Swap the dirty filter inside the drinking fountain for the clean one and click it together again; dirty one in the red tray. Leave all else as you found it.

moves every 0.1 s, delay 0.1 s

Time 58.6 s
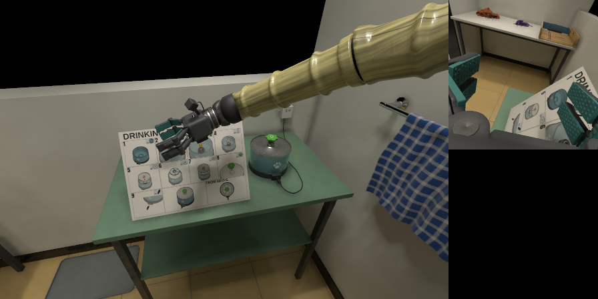C534 R455578371410530469470509595112e579503312 E524535

hold
R500498500
R500493500e500494500
R500487500e500487500
R499481500e500481500
R499477499e500478499
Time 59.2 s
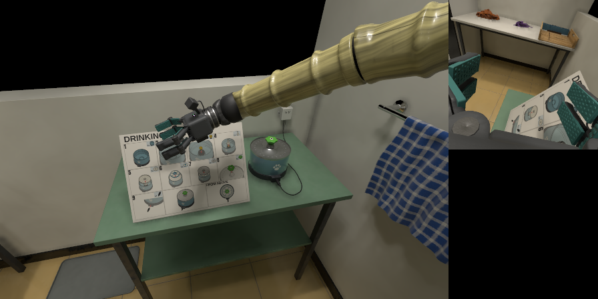C534 R455577371410530469470509595112e579504312 E524535

R500475500e500477498
R500478500e500479499
R500480500e500480500
R500480500e500479500
R500479500e500479500
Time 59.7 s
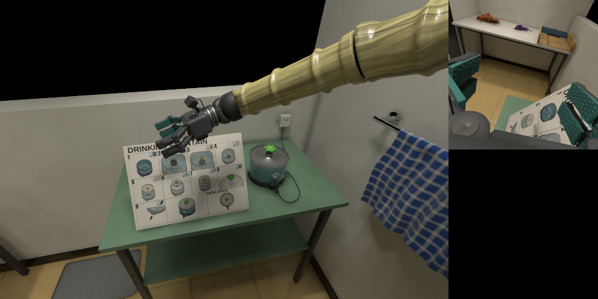C535 R455576371410530469470509595112e579504311 E524535

R499479499e500480500
R499479500e500480500
R500480500e500480500
R500481500e500480500
R500481500e500480500
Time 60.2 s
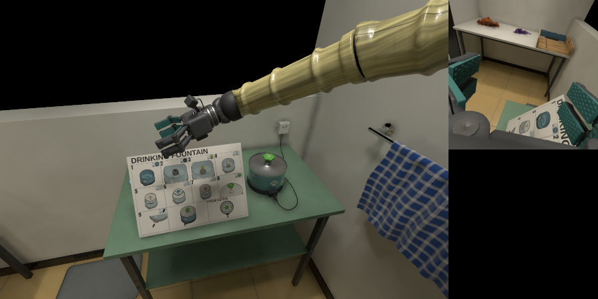C534 R455576371410530469470509595112e579503311 E524535

R500480500e500480500
R500481500e501481500
R500482499e500481501
R500484500e500481502
R500489500e500487502
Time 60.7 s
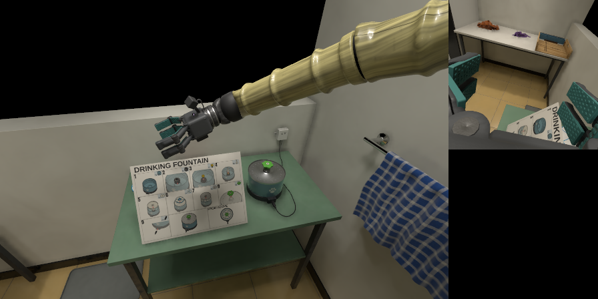C535 R455576371410530469470509595112e579503311 E524535

Re500495501
hold
R500499500
hold
hold
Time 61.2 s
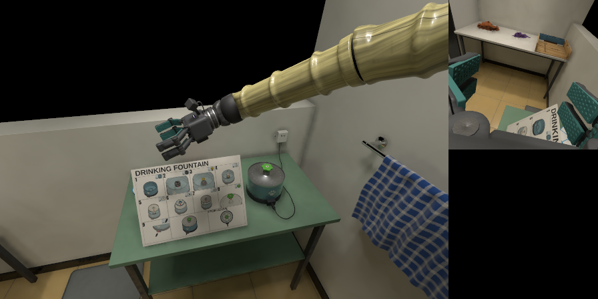C534 R455578371410530469470509595112e579503312 E524535

B501500501
B504500509
B511500522
R498501501 B519501537
B525501550
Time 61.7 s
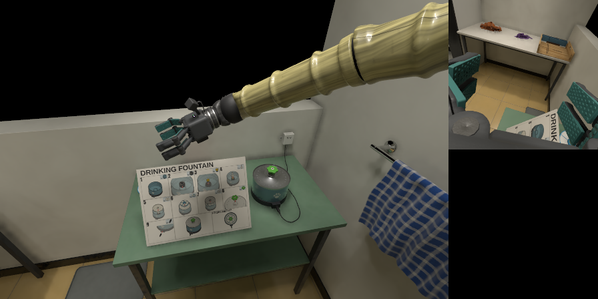C534 R455577371410530469470508595112e580503311 E524535

R498501502 B530502559
B533502566
B535502569
R499500500 B536502572
B535502569
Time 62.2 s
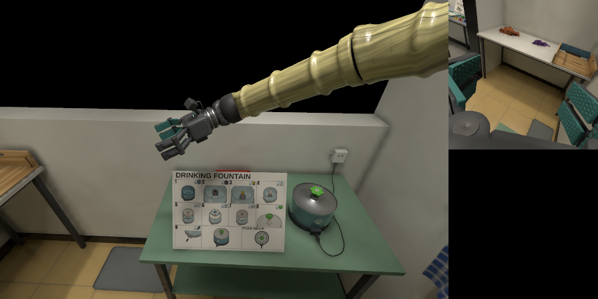C534 R454577371410530469470509595112e580503308 E524535

B532502563
B527502553
B521501541
B514501526
R502499499 B506500512
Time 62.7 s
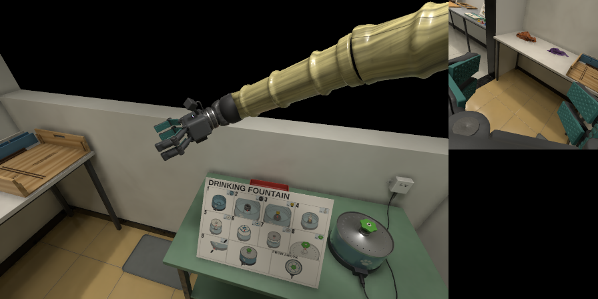C535 R454578371410530468470509595112e579503310 E524535

hold
R501498498
hold
hold
hold
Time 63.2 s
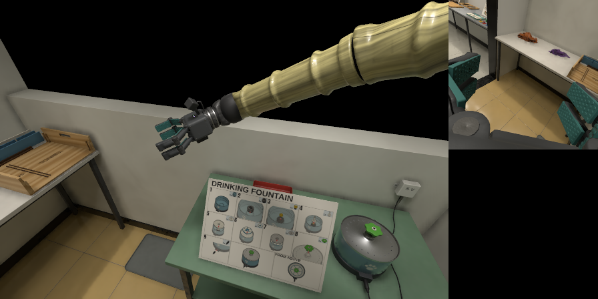C534 R455577371410530469470509595112e579503312 E524535

hold
E499500
E484505
E455514
E422525
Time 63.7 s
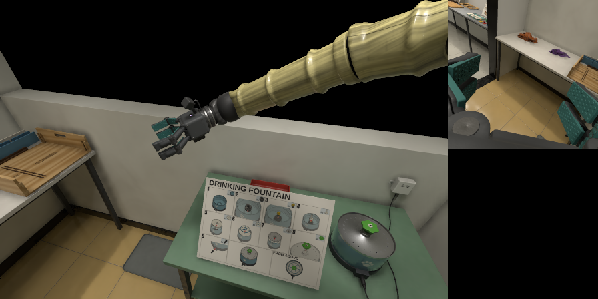C535 R450577369411530466467509594112e576503315 E522535

E396533
E388535
E400531
E429522
hold
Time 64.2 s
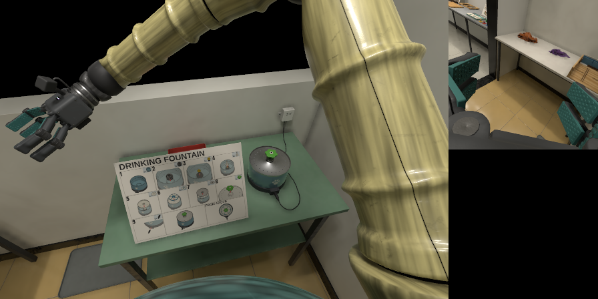C544 R387574327440530426424509565112e523500342 E492545

hold
hold
hold
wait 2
R501500500
R507498503500502498500
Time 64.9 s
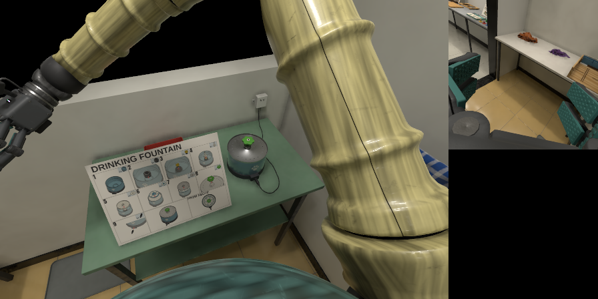C546 R378573317447530421419509558112e513499344 E487546

R514497506501504496500
R527494510501508493500
R537492514502511490500
R544493516502512488500
R547494516502513487500
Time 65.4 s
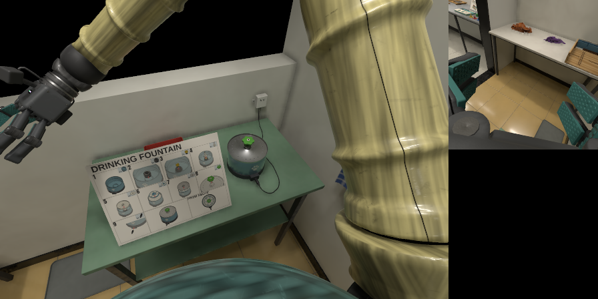C546 R391571322441538429429517569112e524489340 E487546

R549495515502513486500
R550497514503513487500
R550498514503514487500
R551500514502515487500
R551502514502515488500
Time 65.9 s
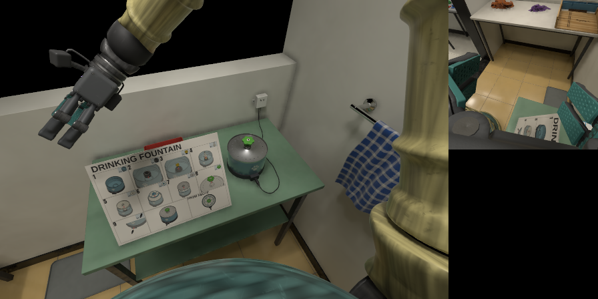C546 R418569330435555448456528585112e544470322 E487546

R551503514503515489500
R552505515503515490500e519476455
R551507514503515490500e515479456
R551509515503517490500
R550510516503517491500
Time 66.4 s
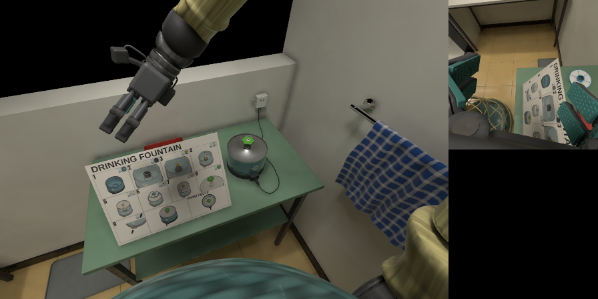C546 R447572338434569470488530595112e558458301 E487546

R550512517503517492500
R549514518504517493500
R547516519504518494500e519496480
R546517520504518494500e537504496
R544519521505518495500e547510505
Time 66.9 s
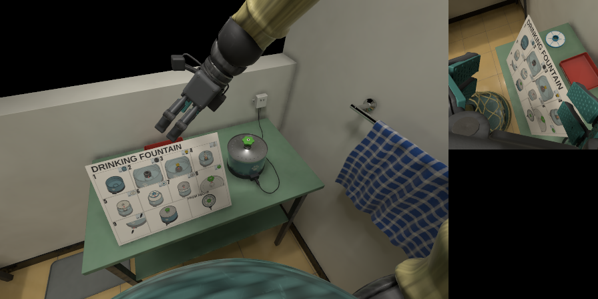C546 R473579348436577496523525594112e569453286 E487546

R543520523505518496500e544512507
R540521523505518497500e529509504
R536522523505518497500e516506503
R533523524506518497500
R532525526506518498500
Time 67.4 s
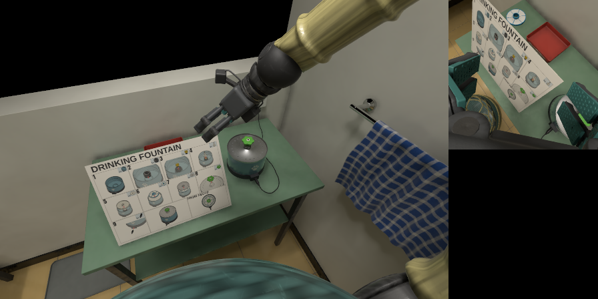C546 R495590360443579522554515583112e589459289 E487546

R531525528506518499500
R529525528506518499500
R526526528506518498500
R523526528506518498500
R521526529506518499500
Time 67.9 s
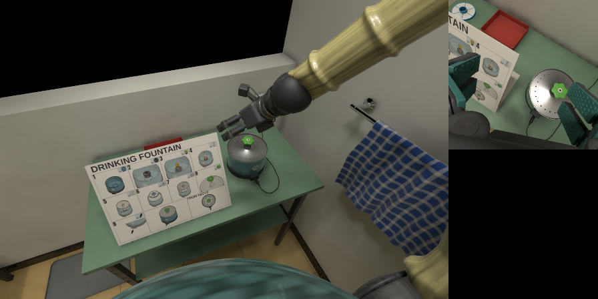C546 R510602373454576545576508564112e599467301 E487546

R521527530506518500500e515530539
R519527530507518500500
R516527530507518499500
R513526530506517499500
R511523527505515499500
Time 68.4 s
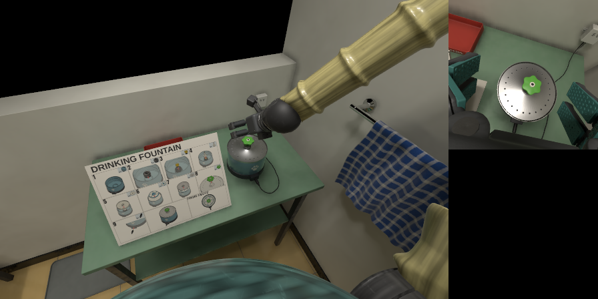C546 R521618390475570567594502533112e606483321 E487546

R508517520504511500500
R505511513503508500500
R502505506
hold
R499500500501500500500
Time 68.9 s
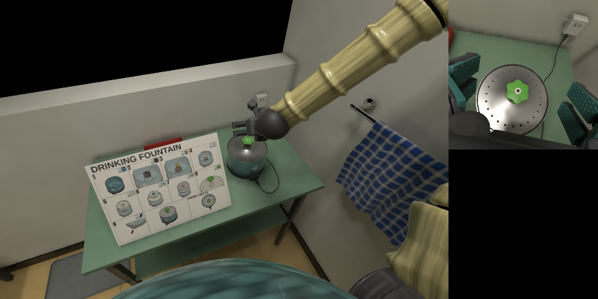C546 R525625398486567573598500518112e603492333 E487546

R500500500
hold
hold
hold
Re495497500
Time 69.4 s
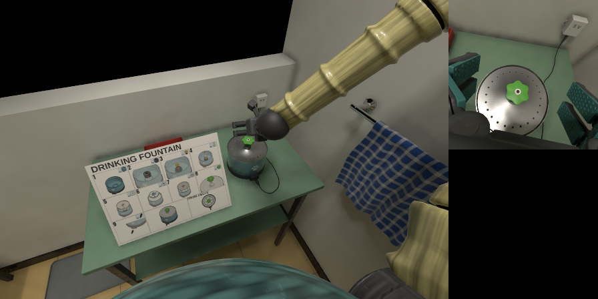C546 R525625398486566573598500518112e604493333 E487546

R499500500
R498499500
hold
hold
R500500500
Re493496499
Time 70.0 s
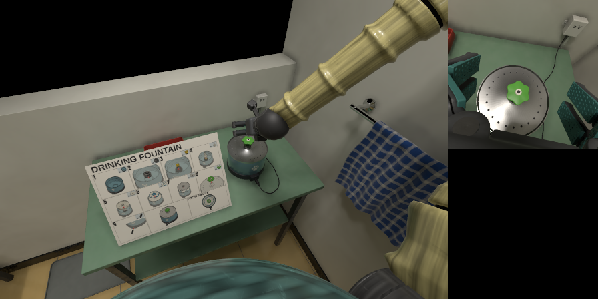C546 R524625398486566573598500518112e602492333 E487546

Re481488498
Re472482496
Re468481496
Re468483496
Re468484495
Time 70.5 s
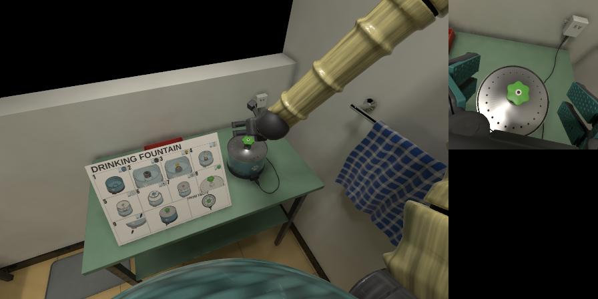C546 R524625398486566574598500519112e592485332 E487546

Re467485495
Re467486495
Re469488495
hold
hold
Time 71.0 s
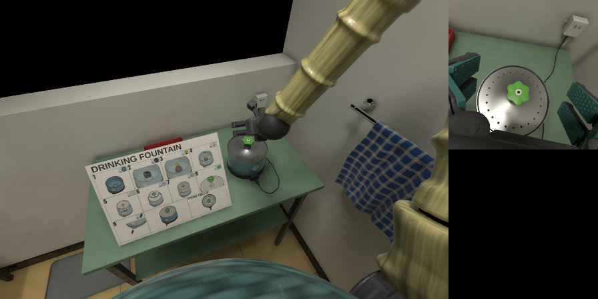C546 R524625398486566574598501519112e575478329 E487546

hold
hold
hold
R499505502500500499489
R500511505500500500464e506512513
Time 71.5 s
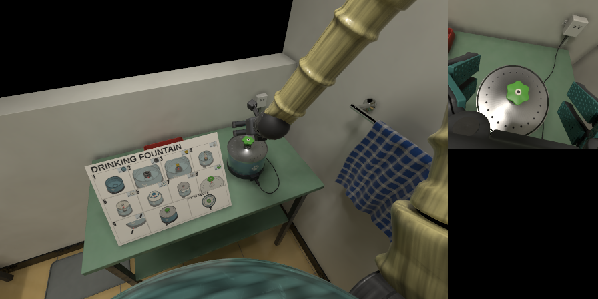C546 R524625398486566573598500518112e574477329 E487546

R500519510e510520521
R500526512500500500466e505525525
R499528509e501526525
R499525506e501523522
R500520502
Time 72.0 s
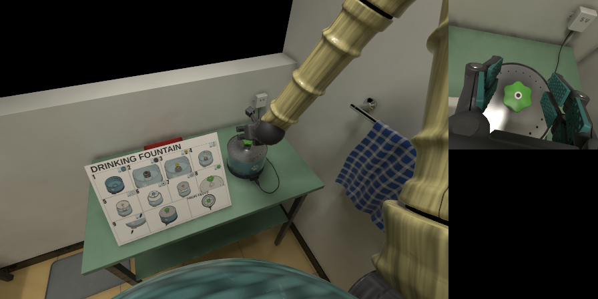C546 R524636403486567573598500518066e575487339 E487546

R500514500
R500508499
hold
hold
hold
